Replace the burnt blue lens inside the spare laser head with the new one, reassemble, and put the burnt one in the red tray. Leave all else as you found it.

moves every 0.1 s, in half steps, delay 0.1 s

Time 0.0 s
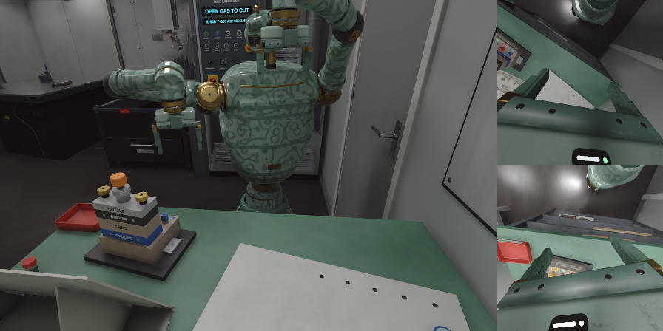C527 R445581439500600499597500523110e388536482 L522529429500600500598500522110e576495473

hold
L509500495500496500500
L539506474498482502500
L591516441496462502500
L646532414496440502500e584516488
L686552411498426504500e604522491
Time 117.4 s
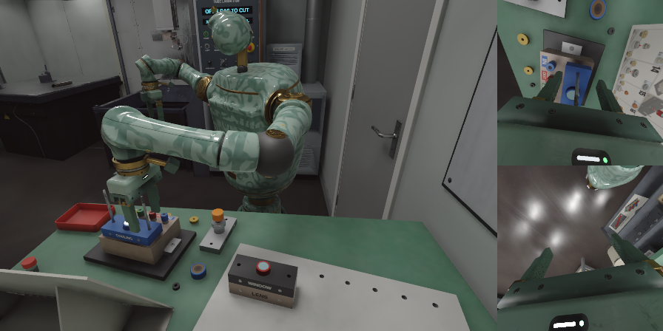C527 R398581529500600500561500421110e413536600 L442594369499600500469499405064e514553367

L611508455
L611508453500500498506
L611508455
L611508455
L611508455
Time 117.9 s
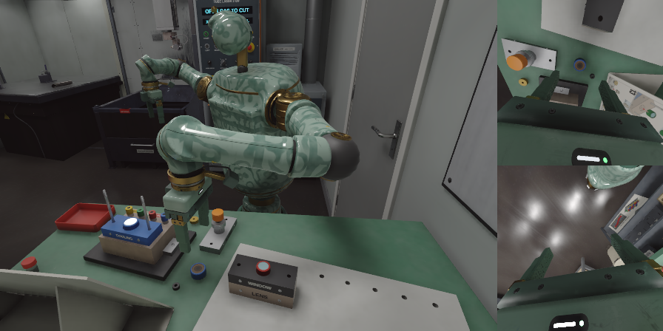C527 R399581529500600500561500421110e413536600 L472596357499600500469500405075e544554365

L611510455
L603508458
L588504463
L563502474
L538502486
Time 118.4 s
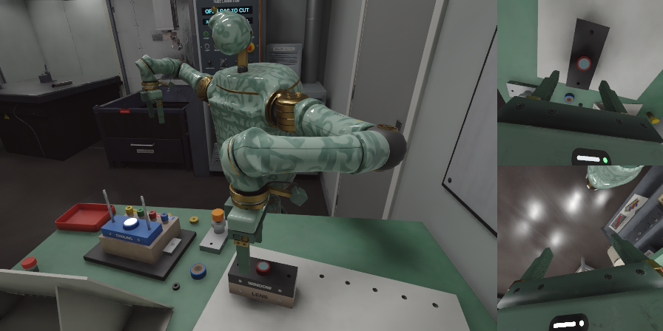C527 R399581529500600500561500421110e413536600 L501599345499600500469500405075e568553373

L519500492
hold
L500500500
hold
L500502502
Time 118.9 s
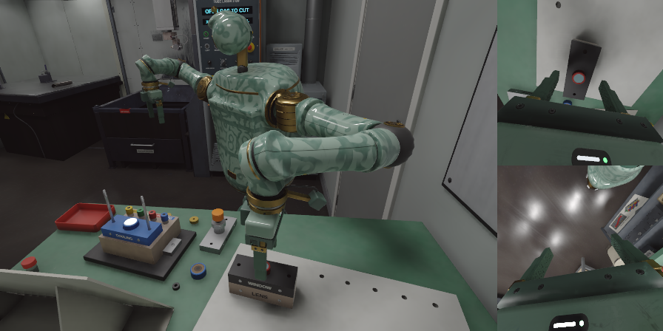C527 R399581529500600500561500421110e413536600 L506599343499600500469500405075e571553374

L500512502
L498528502
L498544502
L500556504
L500558502
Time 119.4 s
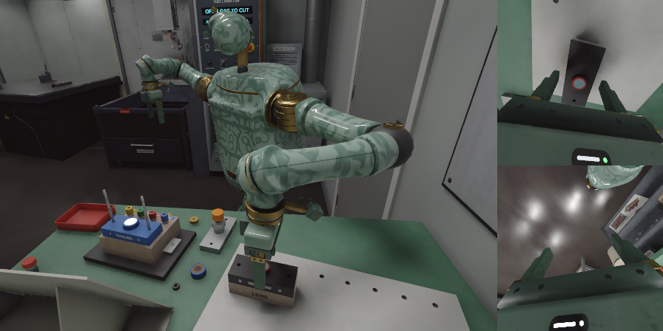C527 R399581529500600500561500421110e413536600 L505607343500600500469500405075e571553374

L500552500
L500542500
L502530500
L502516502
hold
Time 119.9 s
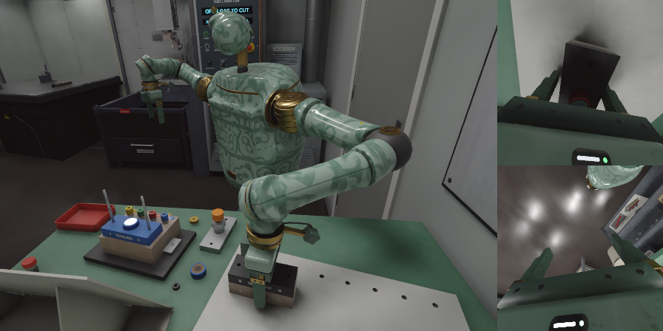C527 R399581529500600500561500421110e413536600 L505619343500600500469500405075e571555374

hold
L500498500500500500460
L500498500500500500460
L500498500500500500460
L500498500500500500490
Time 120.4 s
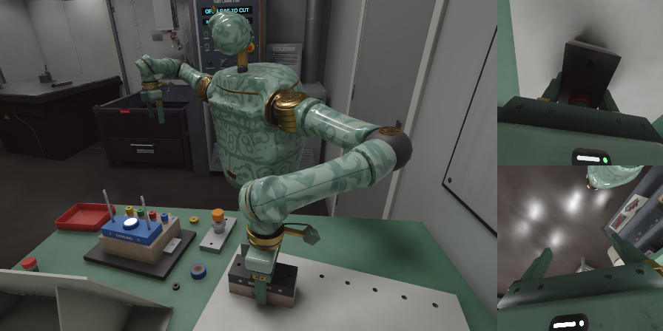C527 R399581529500600500561500421110e413536600 L505619343500600500469500405056e571555374

L500498500500500500490
L500498500500500500490
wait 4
L500488502
L498472502
L485440505
L469414513
L446398521
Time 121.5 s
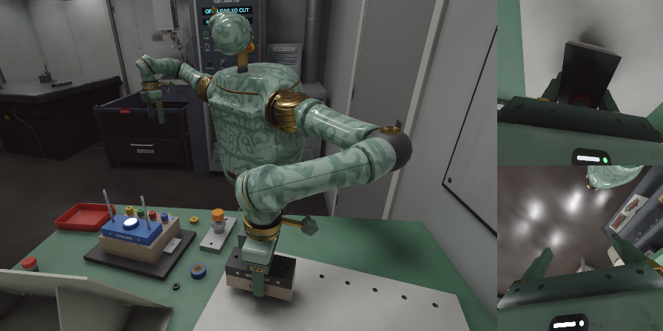C527 R399581529499600500561500421110e413536600 L503611344500600500469500405056e571555374

L427398525
L413408529e421484470
L404414532e414476473
L402420534e408474478
L402428536e401474484
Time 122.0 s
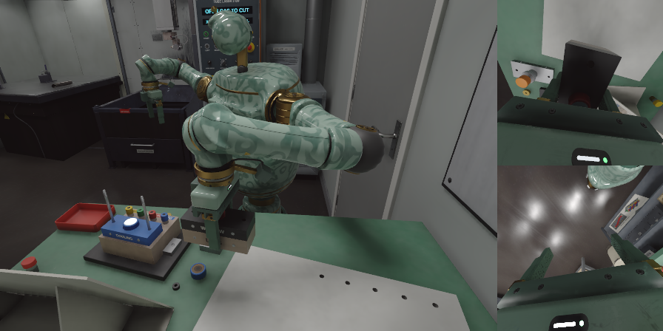C527 R399581529499600500561500421110e413536600 L481587351500600500469500405056e553551367

L398436538e398466494
L394440537e399464502
L393446539e396454511
L391456541e399462520
L387460539e392468531
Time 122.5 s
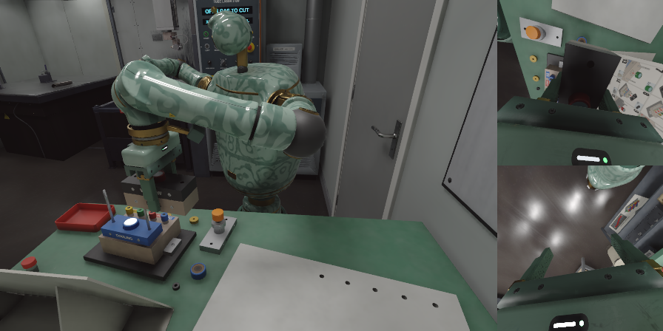C527 R399581529499600500561500421110e413536600 L452573361501600500469501405056e524542366

L389476541e393474539
L397490540
L410508533
L435512522
L465512512
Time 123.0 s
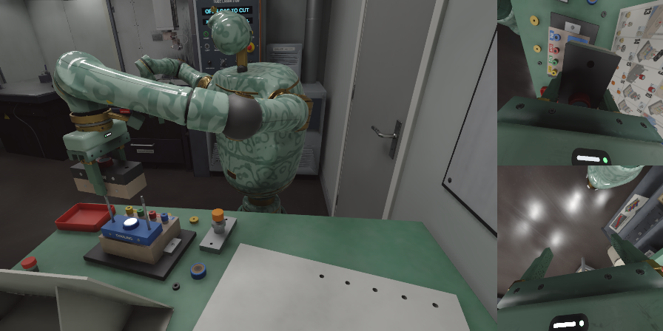C527 R398581529500600500561500421110e413536600 L424571371501600500469501405056e495537376

L487502505
hold
hold
hold
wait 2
L504492502
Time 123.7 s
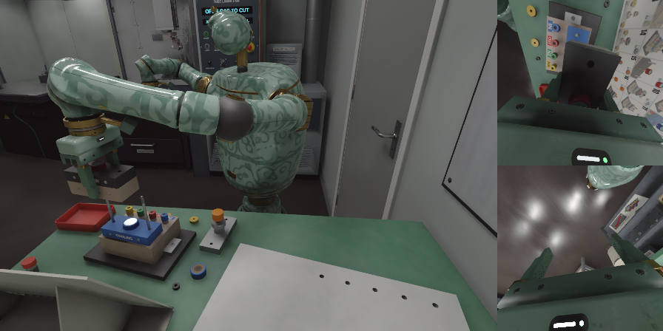C527 R398581529500600500561500421110e413536600 L421573372500600500469500405056e491538379

L504490504
hold
hold
hold
L511492507
L523494512500498500500
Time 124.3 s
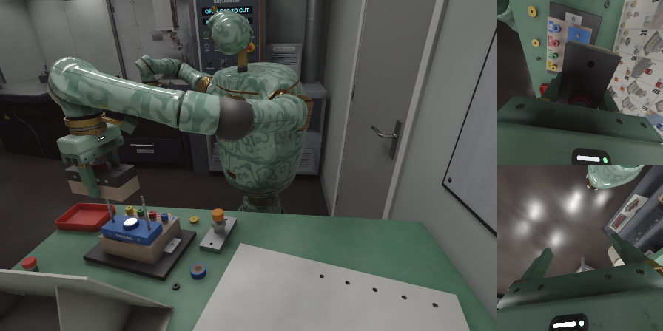C527 R398581529500600500561500421110e413536600 L421573372500600500469500405056e491538378

L531494515
L530496517502500500500
L521504512
L510508505
L504502502
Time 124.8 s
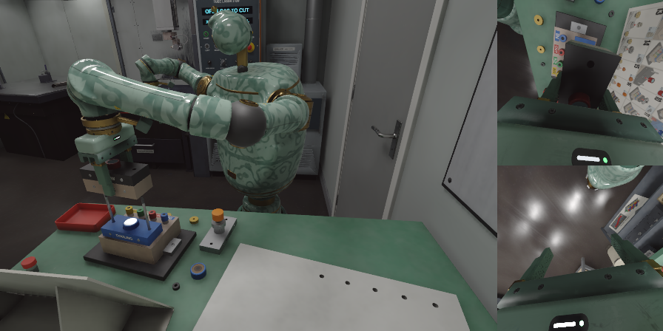C527 R399581529500600500561500421110e413536600 L427574375500600501470501405056e497540374

L502494502
hold
hold
L502500502
L502506502500502500500
L502502502
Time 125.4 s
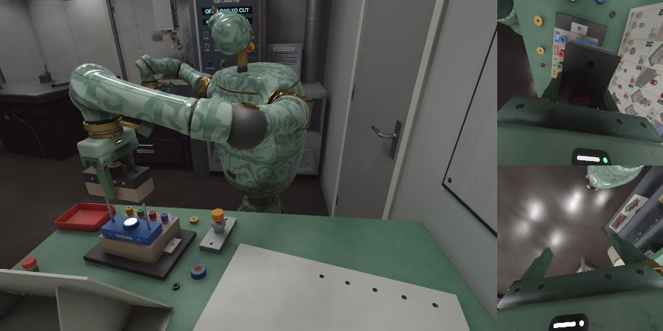C527 R398581529500600500561500421110e413536600 L428577375500600501470501405056e498541374

L502496502
hold
hold
L502500502
L502508502
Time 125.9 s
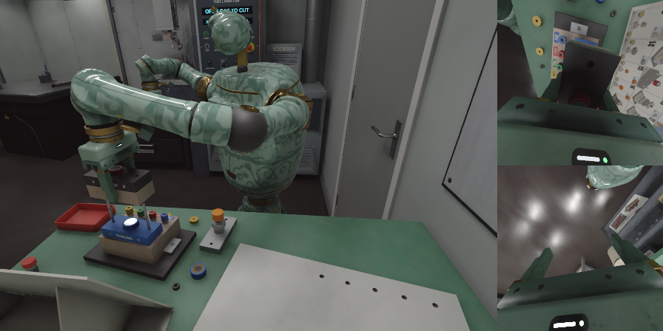C527 R398581529500600500561500421110e413536600 L428578375500600501469501405056e498542374

L502512502
L502510502
L502504502
hold
hold
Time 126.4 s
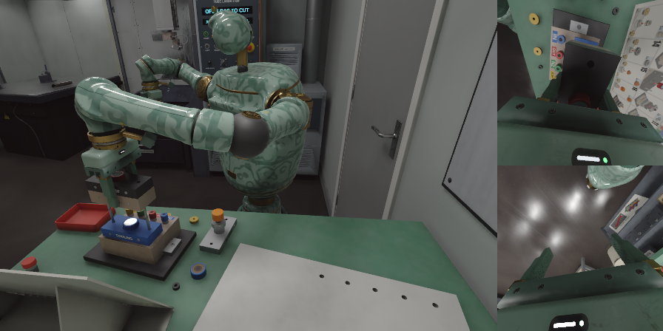C527 R399581529499600500561500421110e413536600 L427582375499600501469501405056e499545373

L502498500
L502496498
L502496498498500498500
L504496500
hold
L504490504
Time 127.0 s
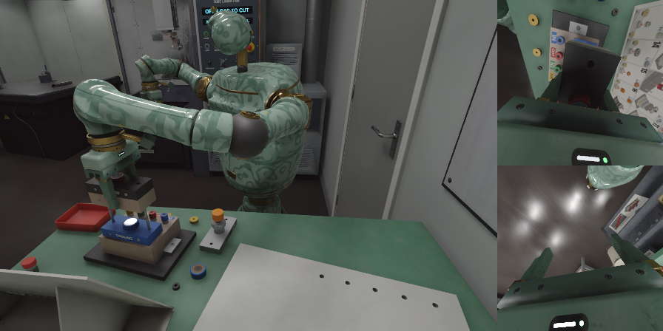C527 R398581529500600500561500421110e413536600 L428583375500600501469501405056e498545373

L504490504500502500500
hold
L502492504500500500500
L499492506
L500492504
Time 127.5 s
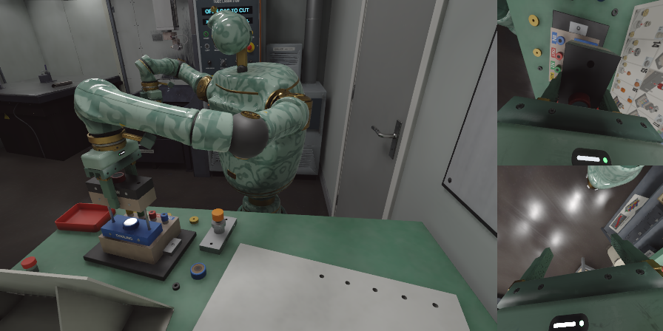C527 R398581529500600500561500421110e413536600 L428582375500600500469500405056e498545373

hold
L500490502
L500490500
hold
L504492500
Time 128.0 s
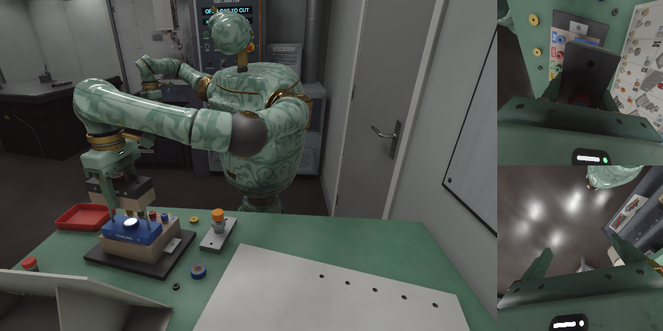C527 R398581529500600500561500421110e413536600 L427582375501600500469501405056e498545373

hold
L504494502
hold
hold
L502490502
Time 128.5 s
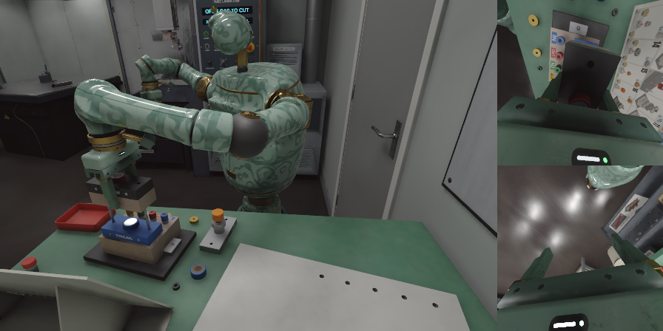C527 R398581529500600500561500421110e413536600 L428583375500600500469501405056e498545373

hold
hold
hold
L502500502
L502506502
L502510502
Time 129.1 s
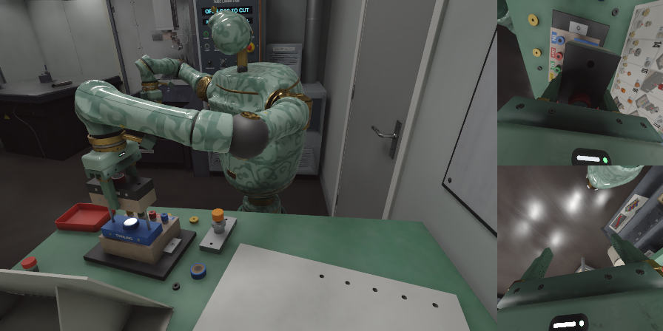C527 R398581529500600500561500421110e413536600 L428584375500600500469500405056e498546373

L502508502
L502502502
hold
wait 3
L502500502
L502510502
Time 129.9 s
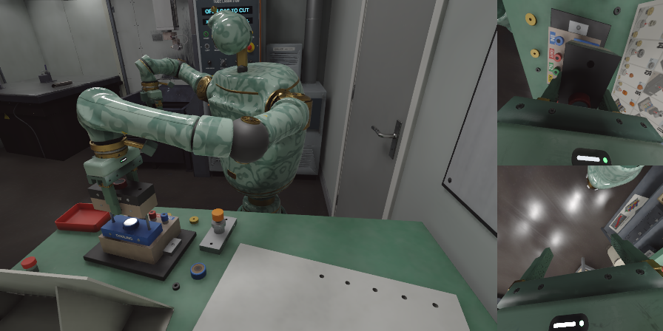C527 R398581529500600500561500421110e413536600 L428586375500600500469501405056e499548373

L502514502
L502512502
L502504502
hold
hold
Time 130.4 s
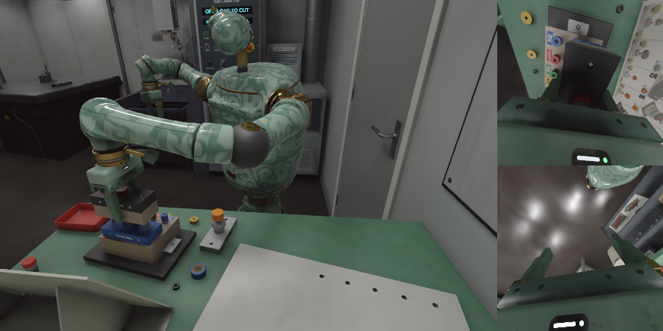C527 R398581529500600500561500421110e413536600 L427591375500600500469500405056e499551372

L504504502
L502520502
L502526502
L502520502
L502508502
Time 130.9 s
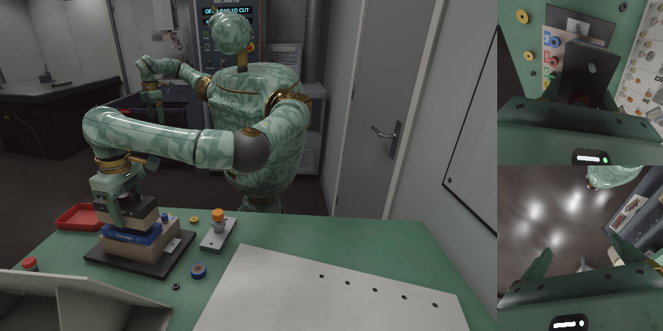C527 R398581529500600500561500421110e413536600 L427596375500600500469501405056e499554372

L502498502
hold
hold
L502494502
L502496502
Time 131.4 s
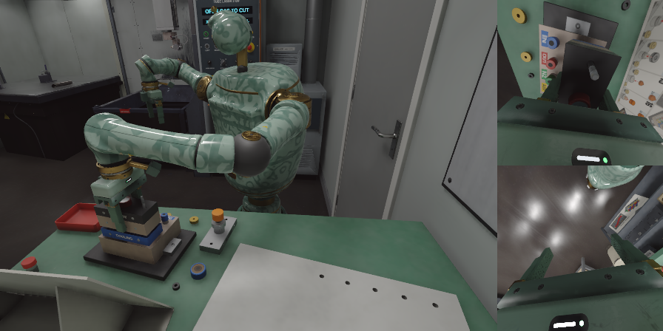C527 R398581529500600500561500421110e413536600 L427599375500600500469500405056e499555372

L502500502
L502500502
L502498502
hold
hold
L502500502500500500520
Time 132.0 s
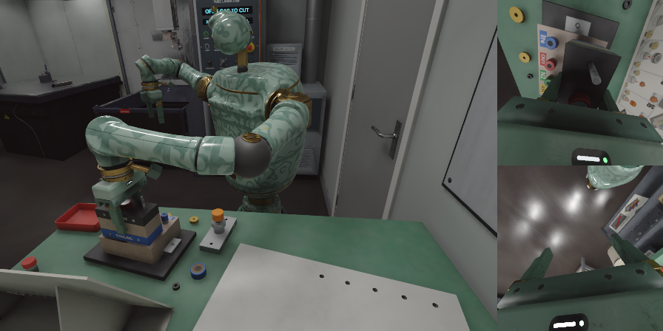C527 R398581529500600500561500421110e413536600 L427600375500600500469500405056e500556372

hold
hold
hold
hold
hold
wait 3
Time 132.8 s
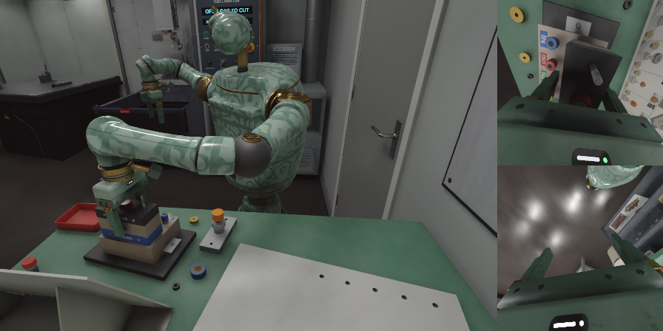C527 R399581529500600500561500421110e413536600 L428600376500600500469500405076e500556372

L500500498
hold
hold
hold
L500488502
L500476500500500502500
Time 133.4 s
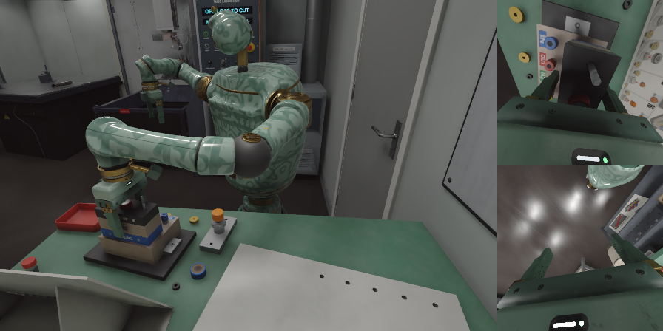C527 R399581529500600500561500421110e413536600 L427600375500600500469500405076e500557372

L500462500
L502452500
L500450500
L504452500500504500500
L521460492500520500500
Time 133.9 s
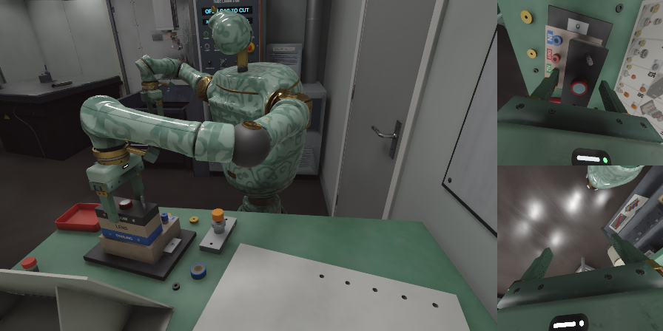C527 R399581529500600500561500421110e413536600 L427589375499600500469500405076e499550372

L546472483500538500500
L577484478500560500500
L602492482500578500500
L614502506500586500500
L613514534500588498500
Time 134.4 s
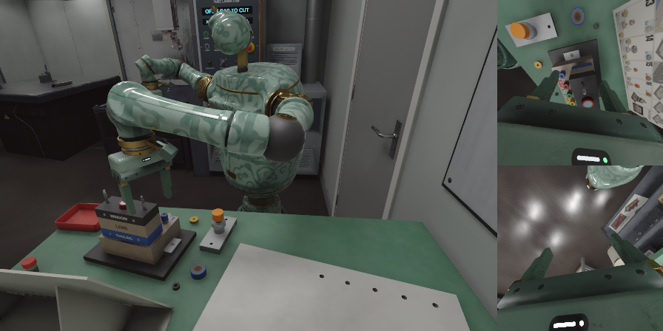C527 R399581529500600500561500421110e413536600 L446584371498600500425499434076e515545367

L603530555500588498500
L592542566502588498500
L580554563502584498500
L565560551500574498500
L545548533500552498500
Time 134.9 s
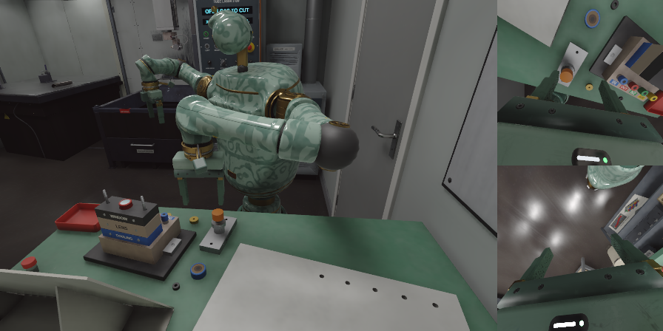C527 R399581529500600500561500421110e413536600 L472595386499600500400499510076e540549365

L527532515502532498500
L512518505502516500500
hold
hold
hold
hold
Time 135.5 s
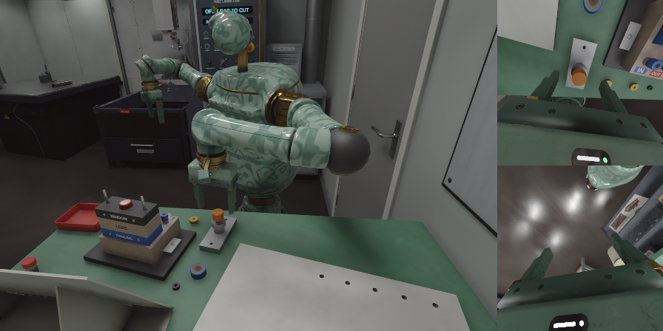C527 R399581529500600500561500421110e413536600 L476601389499600500405499531076e546552366

L502516502
L502534502500500498500
L502550500
L502560500
L502564502
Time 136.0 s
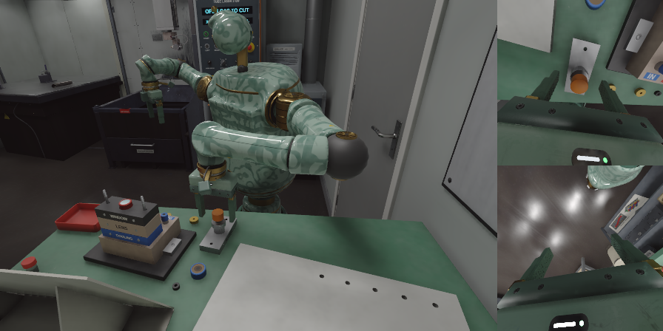C527 R399581529500600500561500421110e413536600 L477610389500600501405500531076e546554365

L502560502
L502548500
L500534500
L500516500
hold
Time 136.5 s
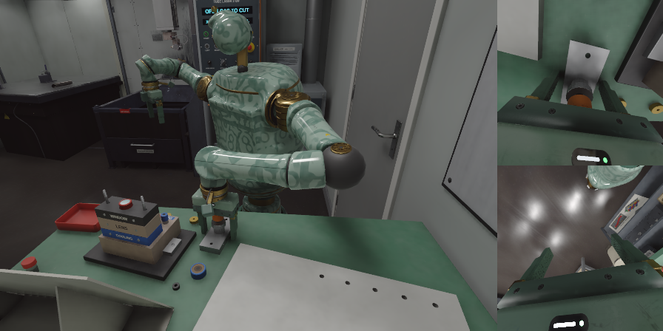C527 R399581529500600500561500421110e413536600 L477623390500600501405500531076e545560366

hold
L502500500500500500460
L500500500500500500460
L500498500500500500460
L500498502500500500490
